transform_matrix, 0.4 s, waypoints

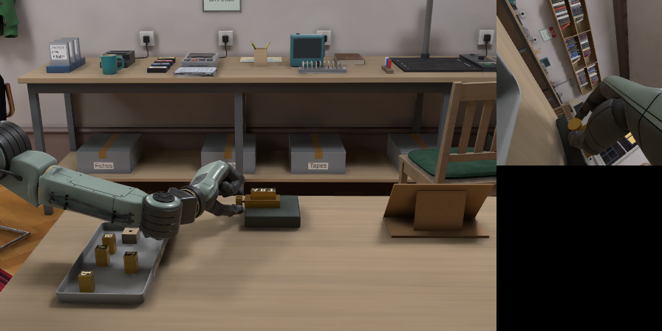R 762 94 45, 62 53 -58, 0 74 67, 11, tips 19 35 148, 21 76 150, 9 54 75, -13 52 67. Base. Camera 825 -1101 550, -3 94 -33, 100 3 -1
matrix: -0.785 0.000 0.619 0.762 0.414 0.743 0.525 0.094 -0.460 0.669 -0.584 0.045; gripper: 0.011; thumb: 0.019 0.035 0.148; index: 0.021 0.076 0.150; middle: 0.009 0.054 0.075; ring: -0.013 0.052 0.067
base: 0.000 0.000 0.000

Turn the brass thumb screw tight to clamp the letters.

matrix: -0.790 -0.001 0.614 0.762 0.282 0.888 0.363 0.098 -0.545 0.460 -0.701 0.045; gripper: 0.013; thumb: 0.019 0.033 0.148; index: 0.021 0.078 0.150; middle: 0.009 0.053 0.076; ring: -0.013 0.051 0.068
